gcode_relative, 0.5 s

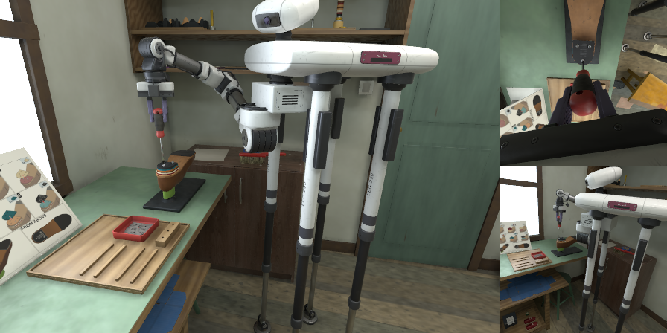R 562 -137 338, 0 2 -100, -98 22 0, 32. Base. Camera 567 874 521, -30 -89 -35, -95 31 2

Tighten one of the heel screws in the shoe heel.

G91 G1 X-1.6 Y-1.7 Z1.5 A0.5 B0.0 C62.8 S22.3
